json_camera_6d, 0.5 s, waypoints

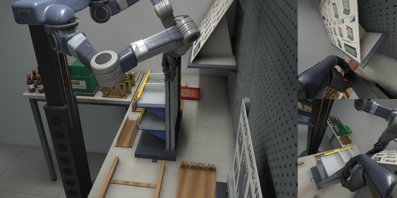R 86 -100 1183, 4 87 50, -35 -46 82, 29, tips 15 25 124, 24 68 126, 7 69 125, -10 40 66, -21 39 60. L 143 -259 1456, 3 87 50, -52 44 -73, 26, tips 15 -26 124, 24 -66 125, 6 -68 125, -10 -40 66, -21 -39 59. Base. Camera 912, -4 -87 -50
{"right": {"position": [0.086, -0.100, 1.183], "rotation": [-0.936, 0.205, -0.287, -0.351, -0.458, 0.817], "gripper": 0.029, "thumb": [0.015, 0.025, 0.124], "index": [0.024, 0.068, 0.126], "middle": [0.007, 0.069, 0.125], "ring": [-0.010, 0.040, 0.066], "little": [-0.021, 0.039, 0.060]}, "left": {"position": [0.143, -0.259, 1.456], "rotation": [0.854, 0.232, -0.466, -0.520, 0.439, -0.733], "gripper": 0.026, "thumb": [0.015, -0.026, 0.124], "index": [0.024, -0.066, 0.125], "middle": [0.006, -0.068, 0.125], "ring": [-0.010, -0.040, 0.066], "little": [-0.021, -0.039, 0.059]}, "base": [0.000, 0.000, 0.000]}

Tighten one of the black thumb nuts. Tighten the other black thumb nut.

{"right": {"position": [0.085, -0.103, 1.184], "rotation": [-0.658, 0.391, -0.643, -0.752, -0.305, 0.585], "gripper": 0.006, "thumb": [0.017, 0.050, 0.116], "index": [0.022, 0.054, 0.122], "middle": [0.006, 0.057, 0.121], "ring": [-0.010, 0.040, 0.063], "little": [-0.021, 0.039, 0.057]}, "left": {"position": [0.143, -0.261, 1.457], "rotation": [0.932, 0.147, -0.332, -0.361, 0.474, -0.803], "gripper": 0.006, "thumb": [0.018, -0.052, 0.115], "index": [0.022, -0.053, 0.121], "middle": [0.005, -0.055, 0.121], "ring": [-0.010, -0.040, 0.061], "little": [-0.020, -0.040, 0.056]}, "base": [0.000, 0.000, 0.000]}
